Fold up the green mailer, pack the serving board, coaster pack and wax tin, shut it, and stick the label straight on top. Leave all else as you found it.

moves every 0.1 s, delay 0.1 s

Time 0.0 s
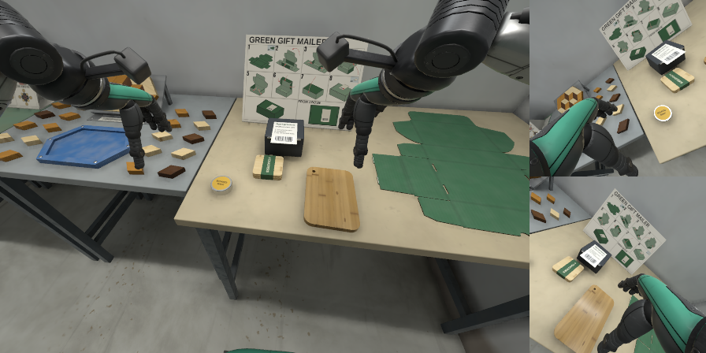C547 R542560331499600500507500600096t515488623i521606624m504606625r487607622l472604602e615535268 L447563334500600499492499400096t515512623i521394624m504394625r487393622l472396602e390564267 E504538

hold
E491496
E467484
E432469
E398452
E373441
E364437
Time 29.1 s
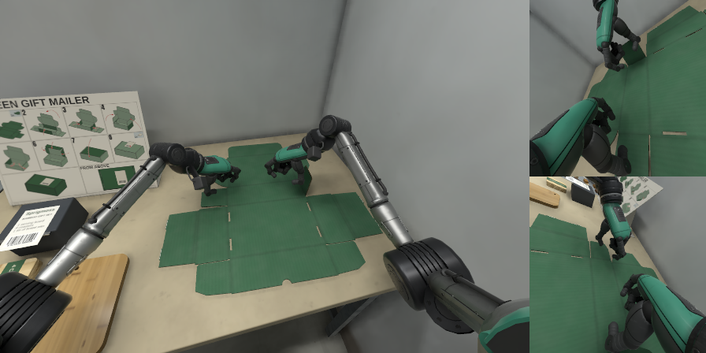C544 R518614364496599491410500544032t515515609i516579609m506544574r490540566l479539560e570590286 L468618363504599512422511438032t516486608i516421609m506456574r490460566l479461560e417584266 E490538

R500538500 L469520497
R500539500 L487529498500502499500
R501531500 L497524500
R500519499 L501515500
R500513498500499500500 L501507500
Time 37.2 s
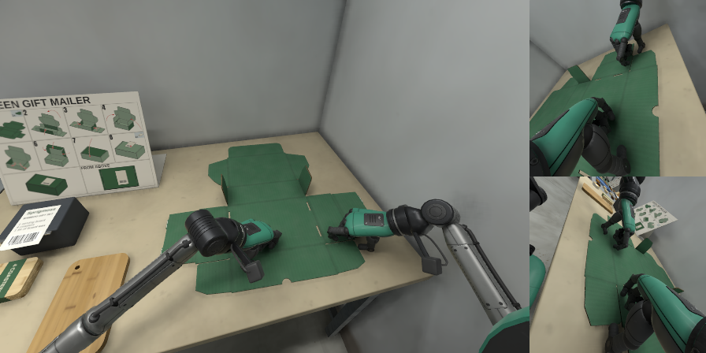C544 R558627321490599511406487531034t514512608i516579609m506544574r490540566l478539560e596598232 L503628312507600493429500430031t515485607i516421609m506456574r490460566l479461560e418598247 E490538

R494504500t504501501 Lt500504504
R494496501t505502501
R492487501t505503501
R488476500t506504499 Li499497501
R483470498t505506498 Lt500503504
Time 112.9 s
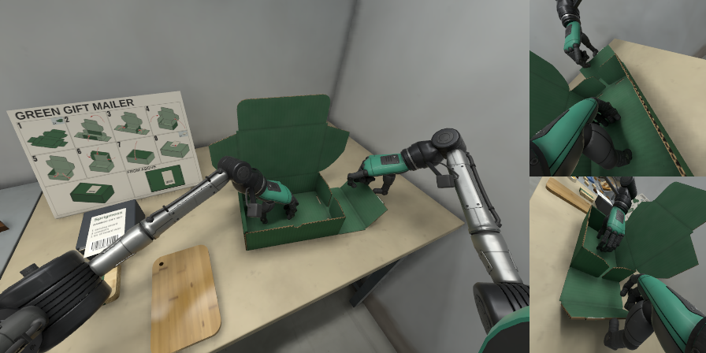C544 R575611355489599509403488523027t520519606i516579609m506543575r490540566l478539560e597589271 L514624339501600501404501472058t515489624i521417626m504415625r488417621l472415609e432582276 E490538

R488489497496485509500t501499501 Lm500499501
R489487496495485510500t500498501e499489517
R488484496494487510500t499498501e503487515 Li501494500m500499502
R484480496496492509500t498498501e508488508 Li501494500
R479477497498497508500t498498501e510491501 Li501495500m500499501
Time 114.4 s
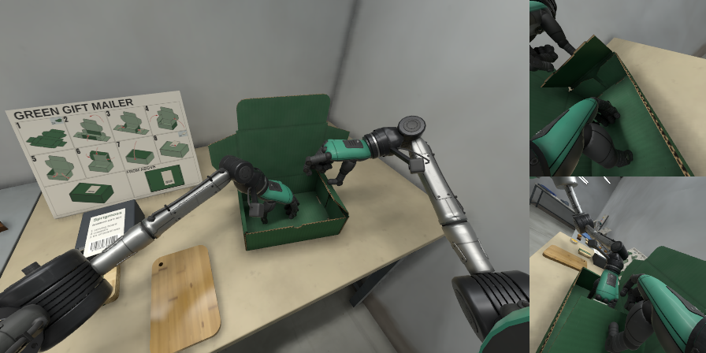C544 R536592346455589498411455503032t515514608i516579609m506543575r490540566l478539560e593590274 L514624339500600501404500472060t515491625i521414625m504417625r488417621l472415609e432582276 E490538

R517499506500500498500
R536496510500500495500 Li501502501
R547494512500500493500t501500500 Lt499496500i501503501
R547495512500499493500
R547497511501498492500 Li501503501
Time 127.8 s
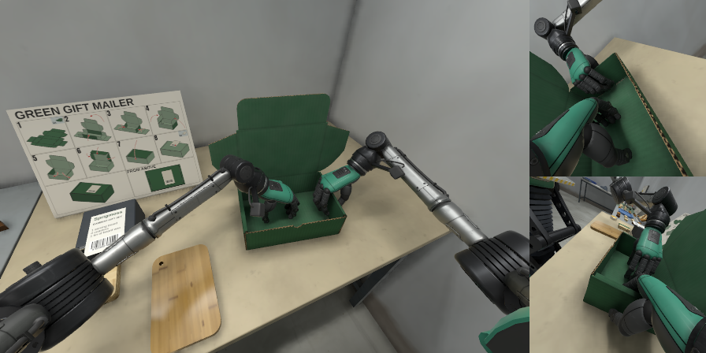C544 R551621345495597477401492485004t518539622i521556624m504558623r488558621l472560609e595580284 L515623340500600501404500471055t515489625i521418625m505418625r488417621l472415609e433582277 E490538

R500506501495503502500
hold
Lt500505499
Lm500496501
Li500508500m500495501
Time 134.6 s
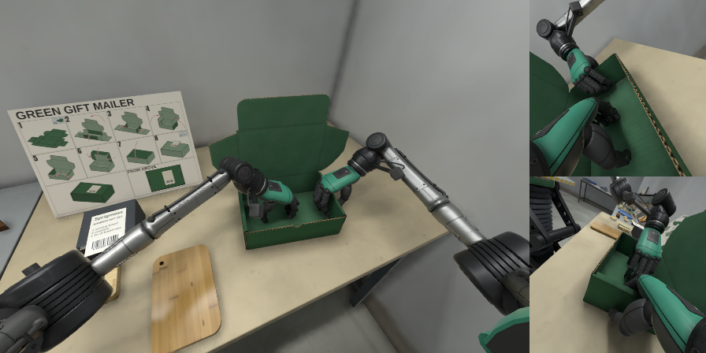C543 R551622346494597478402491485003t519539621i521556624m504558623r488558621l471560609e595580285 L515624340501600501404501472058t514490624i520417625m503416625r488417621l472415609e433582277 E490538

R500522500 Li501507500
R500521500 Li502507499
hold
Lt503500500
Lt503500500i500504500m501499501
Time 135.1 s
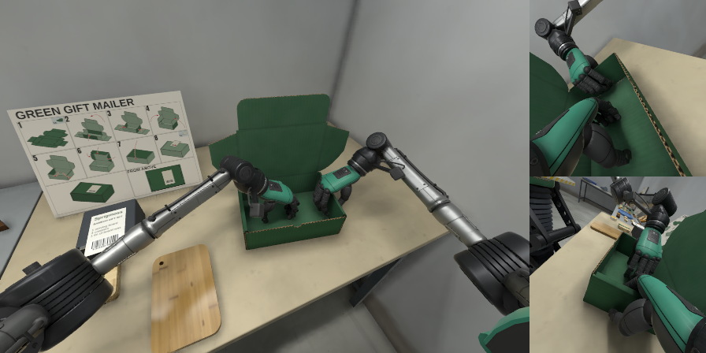C543 R551622346494597478402491485003t519539621i521556624m504558623r488558621l471560609e595580285 L515624340499600501404500472056t514489625i522420625m503416625r488417621l472415609e433582277 E490538

hold
Li500503501
Lt503500500i499502501
Rt501526487i499488494m500498499 Lm501500501
Rt500521491i499490496m500499500r500498500l501500500 Lt503500500i499501501m501500501
Rt499517493i499493497m500501500r500499500
Rt499515495i499494498 Li499500501m501501501
Rt498513496i499495499m500501501 Li499499501
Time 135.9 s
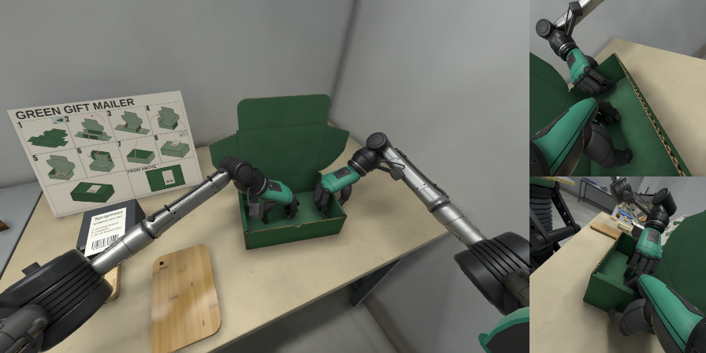C543 R551622346494597478402491485005t519538622i521557624m504559623r487559621l471560609e595580285 L515623340500600501404501472056t516489624i521420625m504416625r488417621l472415609e433582277 E490538

R500520500t498512497i499496499m500501501
Rt498511497 Lt501500500i499498501
R501520500i500497499m500501500 Li499498500m501502501
R501520500t498511496i500498499 Lt500501500i499497500
R501520500
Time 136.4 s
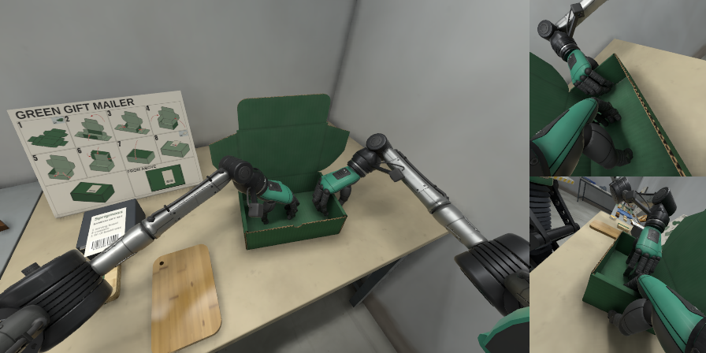C543 R551622346493598479401490486007t518536623i521556624m504560624r488558621l471560609e596581284 L515623340501600501404501472056t517489624i521420626m504416626r488417621l472415609e433582277 E490538

Rt498511496 Li499496500
R501520500 Lt499501500m501503501
Rt498510496 Li499495501
hold
R502520500t498510497 Lt498501500i499494500
Lt499500500m501504500
R502517500t499505499i500499500l501500500 Li499493500
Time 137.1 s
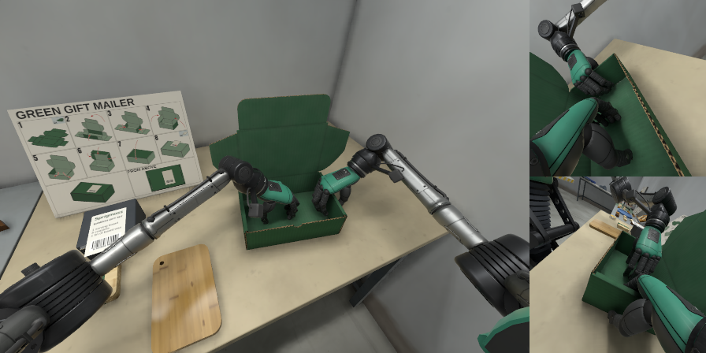C543 R551623346493598480401490486008t518535623i521556623m504561624r488558621l471560609e596581284 L515623340501600501404501472057t516490624i521419625m504415625r488417621l472415609e433582277 E490538

R502512499t500500499i500501500l500501500
R502508499t500499500m500501500r500501500
R502504500t500499500i500502500m500502500r500502500l500502500 Li499493500m501505500
R502502500t500499500i500503500m500503500r500503500l501503500 L496511501t498499500i499492500
Rt501498500i500504500m500504500r500504500l501504500 L495500500498498504500m500505501
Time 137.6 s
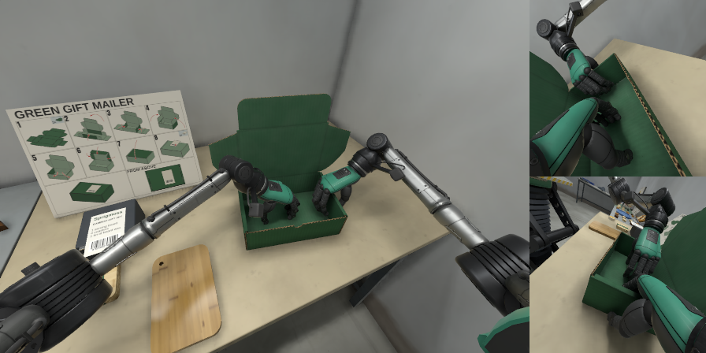C544 R551621345493597476401490487013t518533623i521558623m504563624r488560621l470562609e596581283 L514623339500600500404500472057t515490624i521418625m505416625r488417621l472415609e432582276 E490538

R502503501t499490501i500512501m500510501r500511501l500511500 L495488499i499492501m500505501
Rt498488501i500514501m500510501r500511501l501513500 L497476499499497503500t501500500i499496500
R501494500499502501500t498490501i500511501m500508501r500511501l501512500 L499467498i501504500m500499500
R499479500503501502500t498494501i500506501r500507500l502506500 L499465498i501506500m500497500
R499462500507501503500 L500465499500499500500
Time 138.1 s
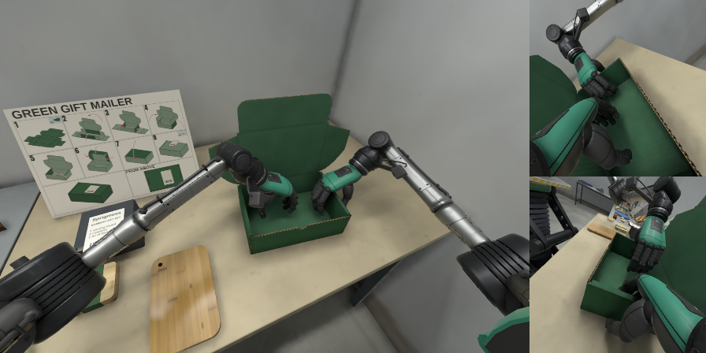C544 R551618344492597477401489488039t516520624i521573625m504574625r487574622l472577609e597580281 L512612337496600499405496469057t515489624i521415625m505419626r488417621l472415609e430578277 E490538

R498452500510500503500t499499500l501501500 L500465500
R505455502510500502500i500501500 L490470497i500501500e491487504
R516466504509500501500 L475475494e479491498
R527477506508500499500 L460482492e468495490
R532484507507500498500 L452486491
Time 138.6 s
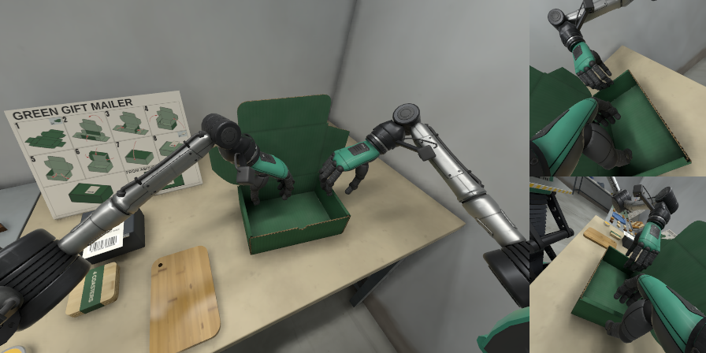C544 R555600346489599492402488487041t515519624i521575625m504574625r487576622l473578609e602576280 L506598336497600499405497468057t515489624i521417626m504418626r488417621l472415609e426574278 E490538

R526489506505500498500 L461490493
R514496503503500499500 L480496495
L496500498
hold
L500501501
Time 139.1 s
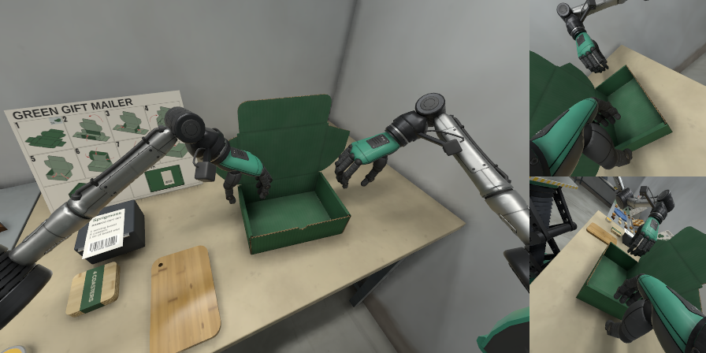C544 R563596348491600499401491486041t515519624i521575625m504574625r487576622l473578609e606573278 L494595333497600499405497469057t515489624i521417626m504418626r488417621l472415609e415573274 E490538

hold
R499500499
R499500498 L499500499
R499500497 L499500499
L499500499
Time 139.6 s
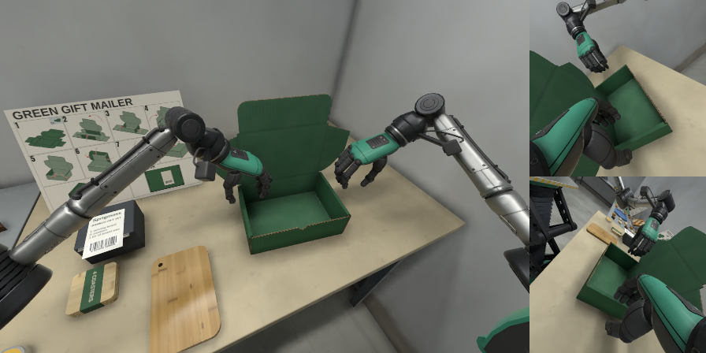C544 R563596348491600499401491486041t515519624i521575625m504574625r487576622l473578609e606573278 L494595333497600499405496469057t515489624i521417626m504418626r488417621l472415609e415573274 E490538

hold
hold
hold
Le506508498
Le515519496
Le524526494
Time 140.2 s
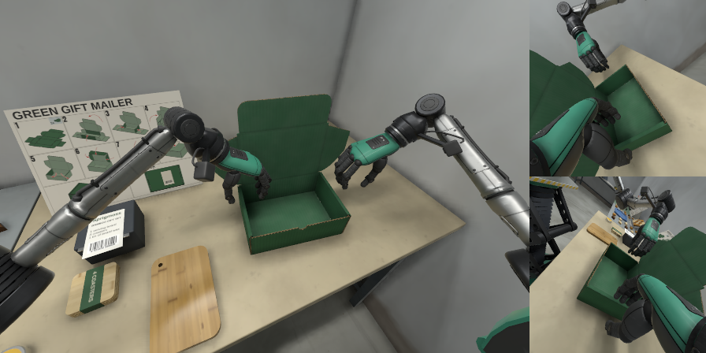C544 R563596347491600499401491486041t515519624i521575625m504574625r487576622l473578609e606573277 L494595333497600499405497469057t515489624i521417626m504418626r488417621l472415609e418576273 E490538

Le528527493
L500500499e531525492
Le531522492
hold
hold
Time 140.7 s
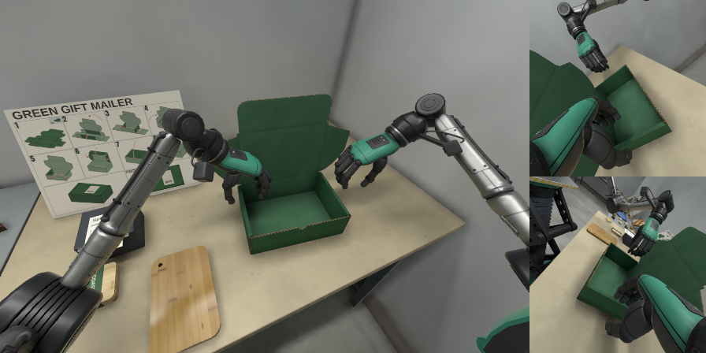C544 R563596347491600499401491486041t515519624i521575625m504574625r487576622l473578609e606573277 L494595333497600499405497469057t515489624i521417626m504418626r488417621l472415609e429586270 E490538

hold
R499495495499507499500 L481501490499500500500e479500492
R498491490499514499500 L463500479e465503481
R497487486500518498500 L452500471499499499500e460506472
R496487485500519498500 L452499470e466507469
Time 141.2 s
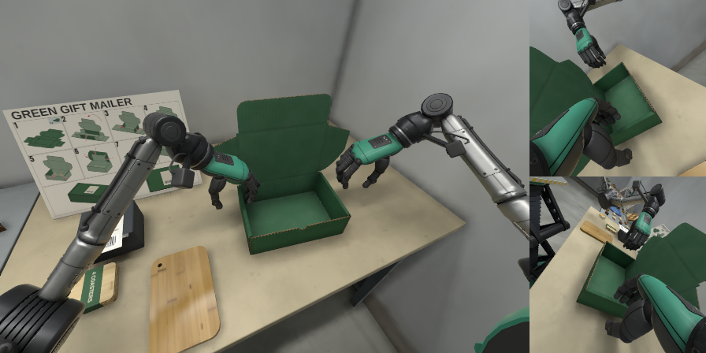C544 R562594344493600499400493501041t515519624i521575625m504574625r487576622l473578609e611573272 L482595327497600498405497468057t515489624i521417626m504418626r488417621l472415609e420589263 E490538

R497487486500519499500 L453500471
R497489488499519499500 L453501472498500499500
R492492491499518499500 L453501472
R485496493499518499500 L452501472
R479498496500518499500 L452500472498499500500
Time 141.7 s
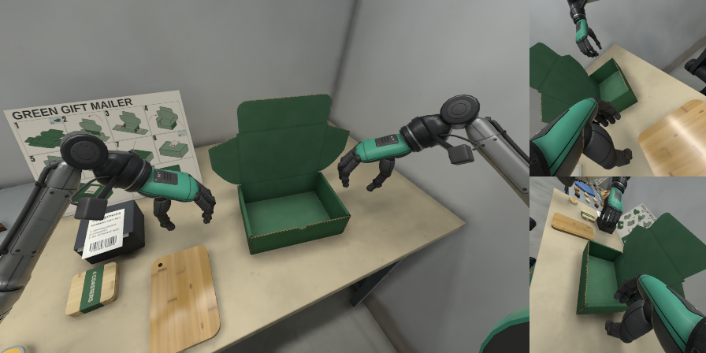C544 R559589339495600500406495533041t515519624i521575625m504574625r487576622l473578609e616571263 L459595313499600497405498468057t515489624i521417626m504418626r488417621l472415609e405590245 E490538

R477500497499518498500 L452500471
R477500498499518498500 L453500471498500499500
R477501498499519498500 L453500472e474485458
R477500498500519499500 L453500472498500500500e476482458
R477500497500518499500 L452500472498499500500
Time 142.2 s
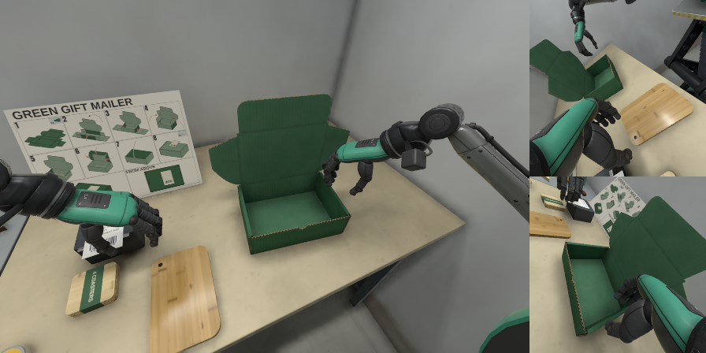C544 R547589338498600500421499561041t515519624i521575625m504574625r487576622l473578609e616571263 L435596299500600496406499467057t515489624i521417626m504418626r488417621l472415609e392584225 E490538

R477500497500518499500 L453500471
R478500498500517499500 L456500473e490485463
R485500499500511499500 L471500483499500500500e490485476
R494500499500505499500e498499504 L488500493e494490490
R500500500
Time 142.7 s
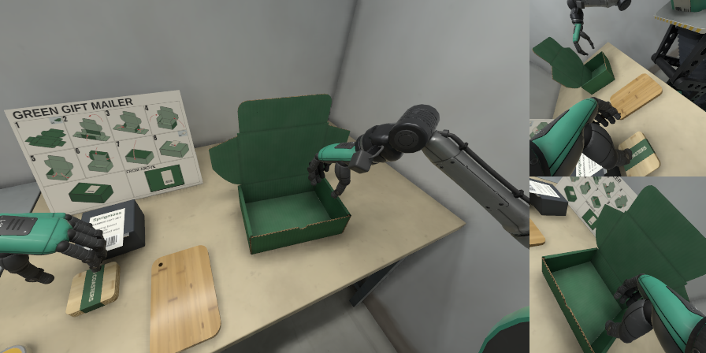C544 R539589337500600499437500578041t515519624i521575625m504574625r487576622l473578609e614573267 L419596289501600494406499466057t515489624i521417626m504418626r488417621l472415609e389579211 E490538

hold
hold
hold
hold
hold
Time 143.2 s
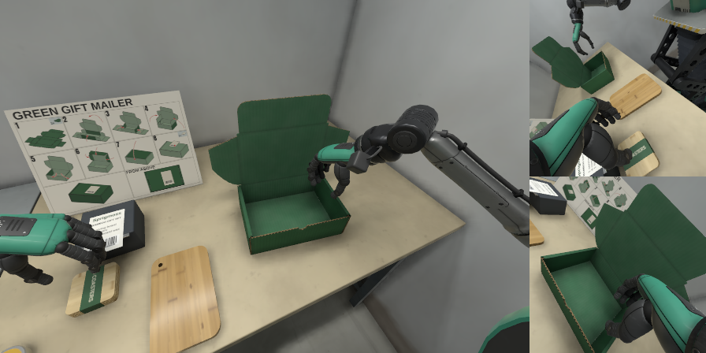C544 R539589337500600500437500578041t515519624i521575625m504574625r487576622l473578609e614573267 L418596289501600494406499466057t515489624i521417626m504418626r488417621l472415609e388579211 E490538

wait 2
R500499500 B499494500
B497485500
B495473500
B494463500
B492454500
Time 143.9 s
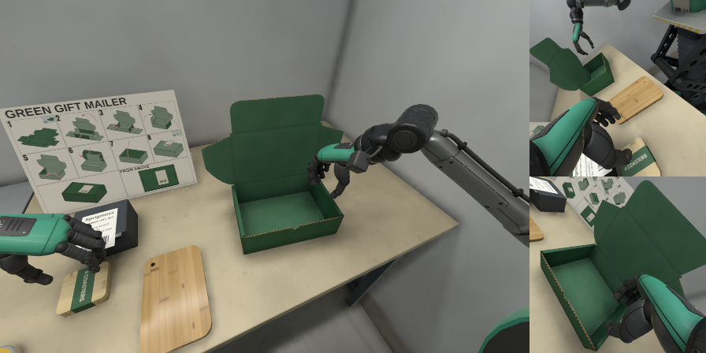C544 R540589337501600500437501578041t515519624i521575625m504574625r487576622l473578609e613573267 L419596289501600494406499466057t515489624i521417626m504418626r488417621l472415609e388579211 E490538

B491450501
B491450501
B492452501
B493457500
B494464500
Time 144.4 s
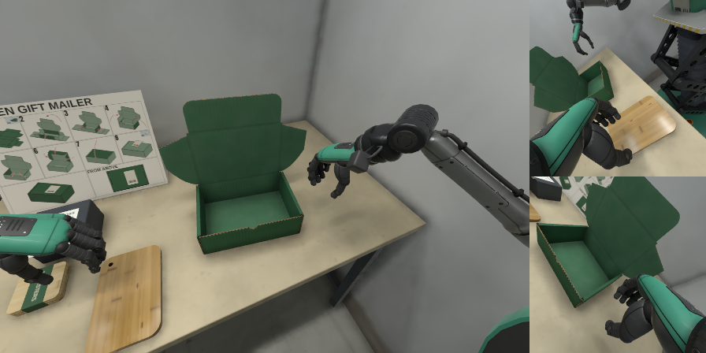C544 R539589337500600500437500578041t515519624i521575625m504574625r487576622l473578609e613573267 L418596289501600494406499466057t515489624i521417626m504418626r488417621l472415609e388579211 E490538

B496475500
B497486500
hold
hold
hold
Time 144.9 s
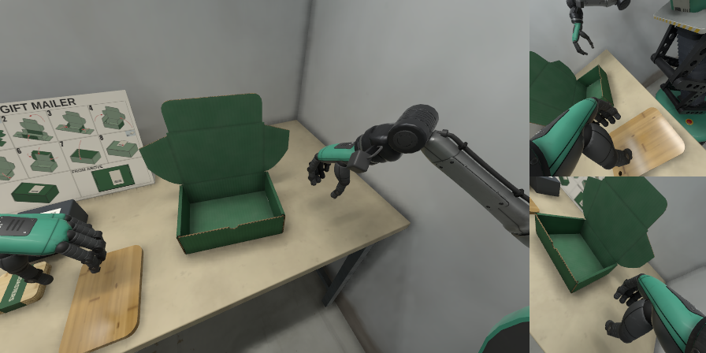C544 R539589337500600500437500578041t515519624i521575625m504574625r487576622l473578609e614573267 L419596289501600494406499466057t515489624i521417626m504418626r488417621l472415609e388579211 E490538

hold
hold
Lt500501500i500499499m500499499
Lt500508500i500490498m499494499r500498500
Lt498521499i500478496m499486498r500488499l500495499
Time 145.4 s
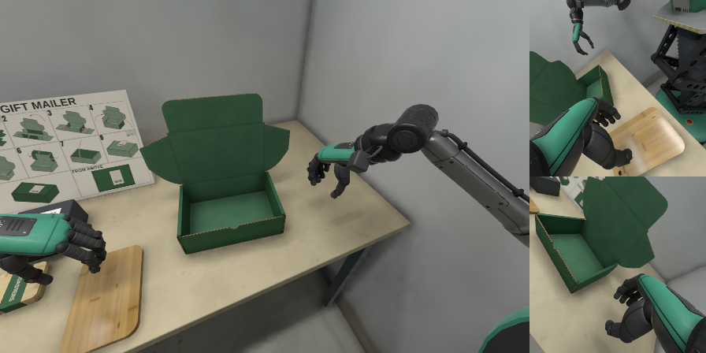C544 R539589337500600500437500578041t515519624i521575625m504574625r487576622l473578609e613573267 L418596289501600494406499466061t515491624i521414625m504416625r488416621l472415609e388579211 E490538

Lt498536491i500462487m500468492r500477496l499485495
Lt502535486i500465484m500461486r500467490l498470484
Lt502524486m500472488r500469487l498470480
Lt500512489i500490493r500479490l499480484
Lt499505494m500493495r500490494
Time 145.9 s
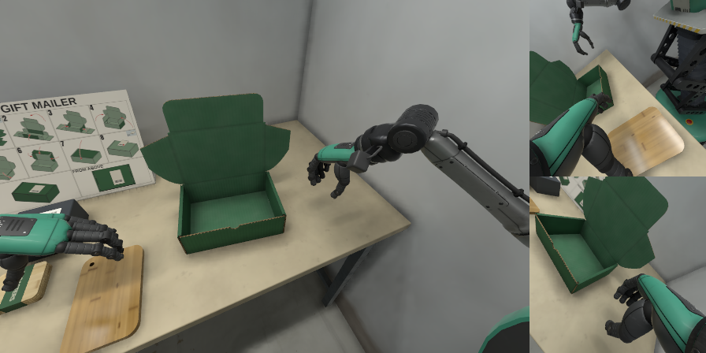C544 R539589337500600500437500578041t515519624i521575625m504574625r487576622l473578609e613573267 L418596289501600494406499466096t516534609i521371608m504374612r488375609l470380589e388579211 E490538

Li500499499r500494496l499495494
L500503500t500501499
L501513500
L502523500r500499499l500499499
L502528500
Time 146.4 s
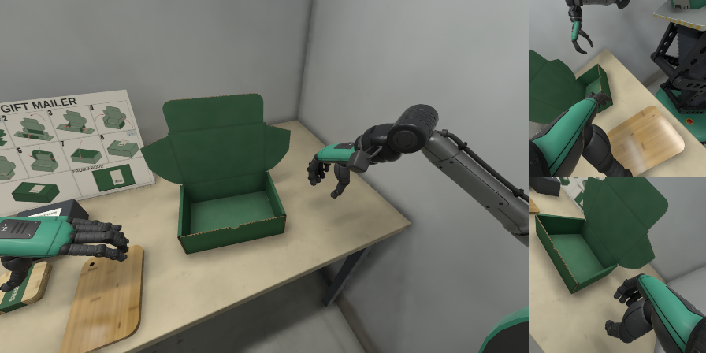C544 R539589337500600500437500578041t515519624i521575625m504574625r487576622l473578609e613573267 L419601289501600494406499466096t515536607i521370607m504369608r487369605l469375583e389580210 E490538

L502525500
L501515500
L501505500
hold
hold
hold
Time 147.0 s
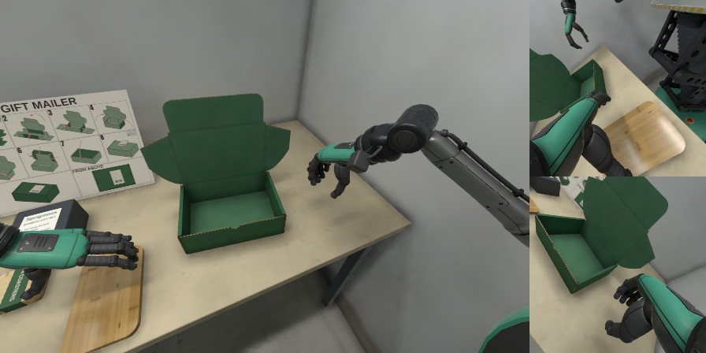C544 R539589337500600500437500578041t515519624i521575625m504574625r487576622l473578609e613573267 L419607289501600494406499466096t515536607i521370607m504369608r487369604l469375583e391582208 E490538

hold
hold
L500499500
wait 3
L501519501
L502537501
L502541500
L501530500
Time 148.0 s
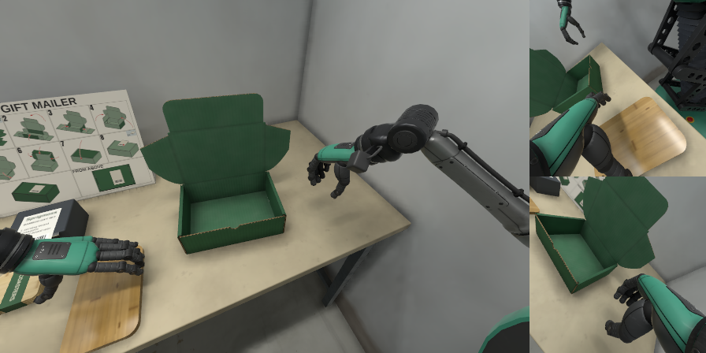C544 R539589337500600500437500578041t515519624i521575625m504574625r487576622l473578609e613573267 L420618290501600494406499466096t515536606i521370607m504369608r487369604l469375583e393584206 E490538

L500524500
L500522500
L500514500
hold
L500500500
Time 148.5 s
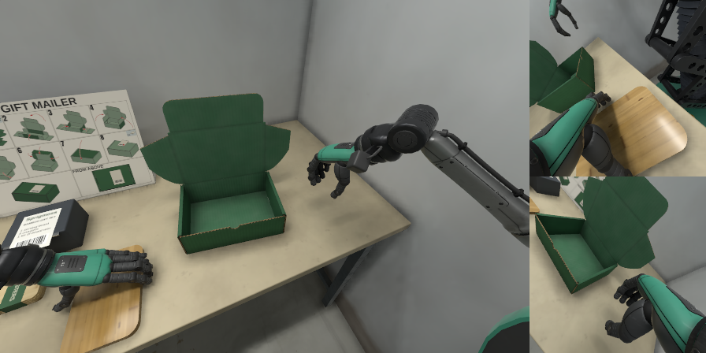C544 R539589337500600500437500578041t515519624i521575625m504574625r487576622l473578609e613573267 L420627290501600494406499465096t515536606i521370607m504369608r487369604l469375583e395586205 E490538

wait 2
L500501500
L499503500
L499504500
L499505500
L499505500500500499500
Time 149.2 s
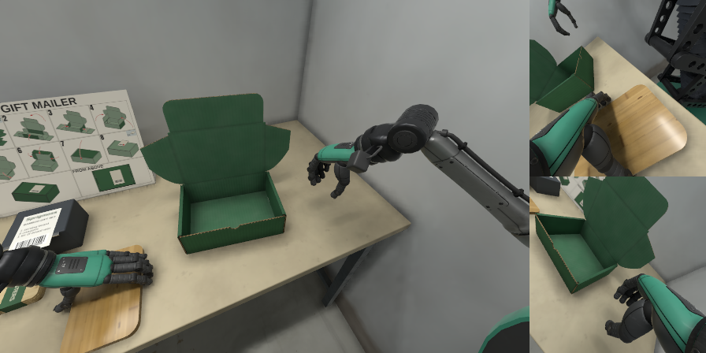C544 R539589337500600500437500578041t515519624i521575625m504574625r487576622l473578609e613573267 L420628290501600494406499465096t515536606i521370607m504369608r487369604l469375583e395586205 E490538

L499505499
L501499500m500501501
hold
L501498500m500502501
L500499500500500501500
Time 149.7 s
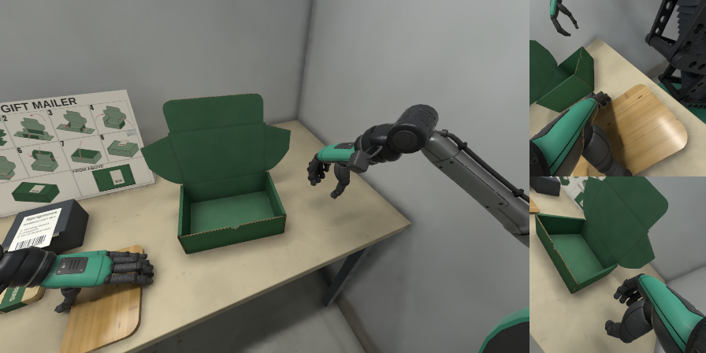C544 R539589337500600500437500578041t515519624i521575625m504574625r487576622l473578609e613573267 L420628290502600494406500465096t515536606i521370607m504369608r487369604l469375583e395586205 E490538

hold
hold
L499497499t500495505i500505505m500505505r500506505l502505506
L498494499499500500500t500489509i500511509m500511509r500511509l503510510
L498494499t500488509i500513510m500512510r500512510l502510511
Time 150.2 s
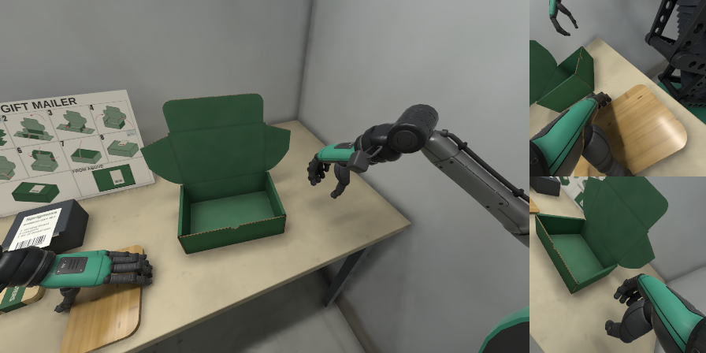C544 R539589337500600500437500578041t515519624i521575625m504574625r487576622l473578609e613573267 L420628290501600494406499465096t515534609i521373610m504373611r487372607l470378587e395586205 E490538

Lt500491506i500513509m500513509r500512509l501509509
Lt500494503i500499499m500514508r500512508l500509508
L499502499t500500501i500503501m500505501r500502501l500504503
Lt500495502i500507503r500504501
Lt501486505i499513505m500507500r500506502
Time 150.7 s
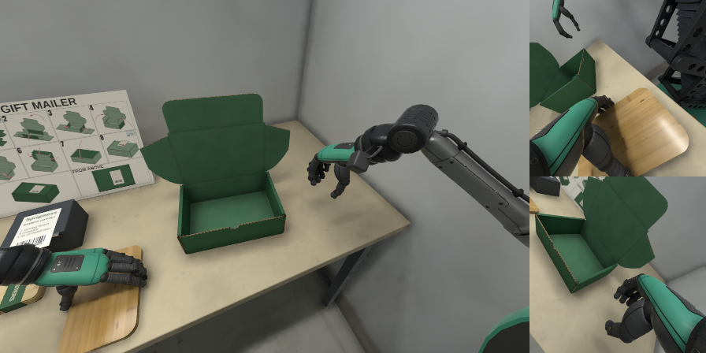C544 R539589337500600500437500578041t515519624i521575625m504574625r487576622l473578609e613573267 L419626290502600494406500466096t515526616i521383617m504381618r487383616l471390599e395586205 E490538

Lt501481507i499514505m500508502r500506502
Li499516506m500510504l501500500
Lt500478507i500519508m500513505r501507503l501504503
Lr501506502
Lt499478507m500512504r501506502
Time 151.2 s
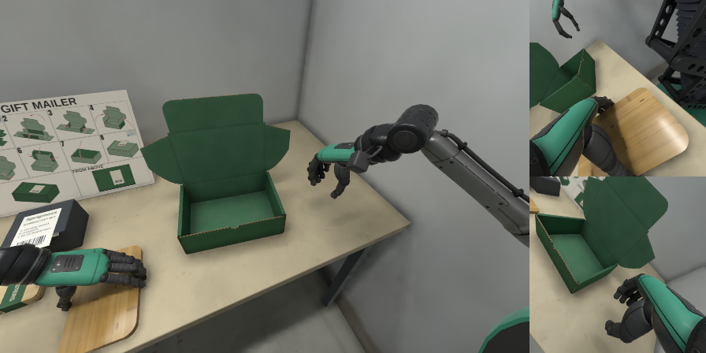C544 R539589337500600500437500578041t515519624i521575625m504574625r487576622l473578609e613573267 L419626290502600494406500466096t516524617i521384618m504383619r487384617l472392599e395586205 E490538

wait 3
Li499517506m500511503
hold
hold
L499497499
L499489499
L499480500
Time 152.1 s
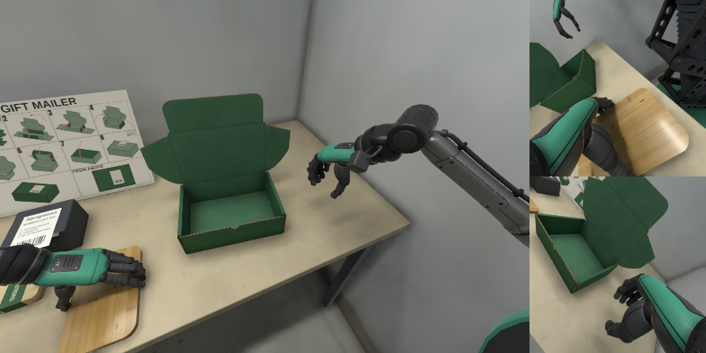C544 R539589337500600500437500578041t515519624i521575625m504574625r487576622l473578609e614573267 L419624289502600494406500466096t516524617i521384619m504384620r487384617l472394601e394585205 E490538

L500472500
L501463500500500501500t497478506i500515505r500506502
L500456500
L500453500
L500456500
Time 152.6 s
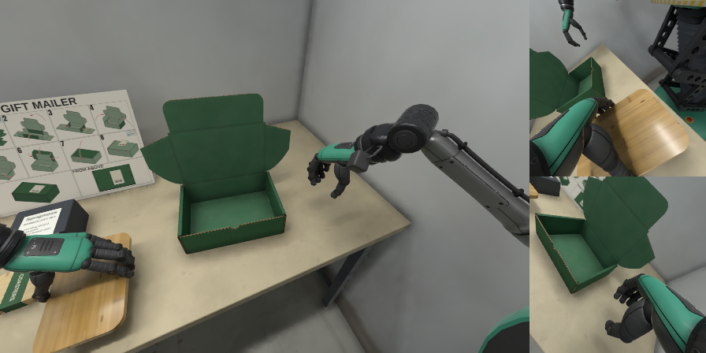C544 R539589337500600500437500578041t515519624i521575625m504574625r487576622l473578609e613573267 L419606289501600494406499465096t516524617i521384619m503384620r487384617l472394601e390581208 E490538

L500472500t496478506m501510502
hold
hold
L500499500t495478506r501507503
hold
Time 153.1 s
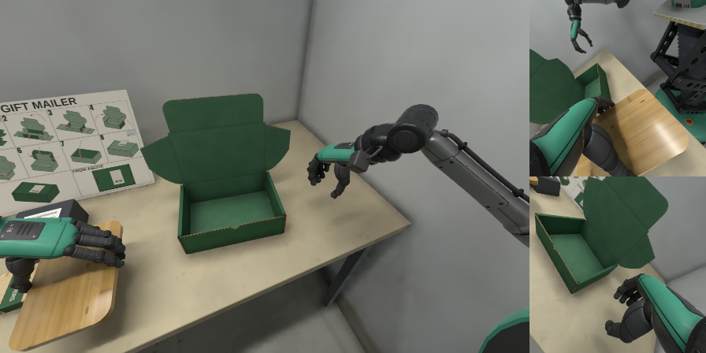C544 R539589337500600500437500578041t515519624i521575625m504574625r487576622l473578609e613573267 L419599289501600493406499466096t516524617i521384619m504384620r487384617l472394601e389579210 E490538

L506499505500496500500
L517499513500489500500i500515505r500509503
L526498519501483500500
L529497521501481500500
L529498522501481500500
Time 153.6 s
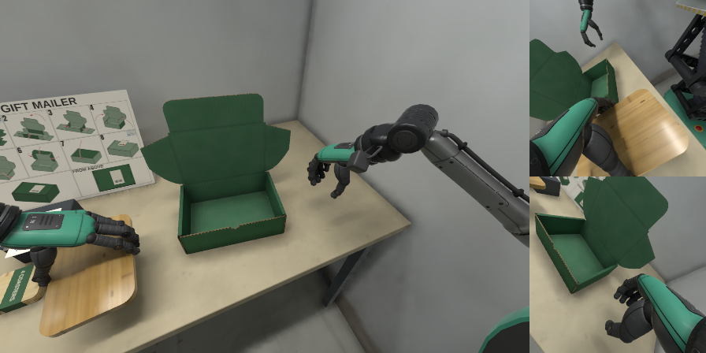C544 R539589337500600500437500578041t515519624i521575625m504574625r487576622l473578609e614573267 L426599295502600493413498451096t515524617i521384619m504384620r487384617l472394601e389580212 E490538

L529498522501481499500
L530498522501480499500
L530498522501480499500e509511519
L530497522501481500500e511513523
L530497522501481500500
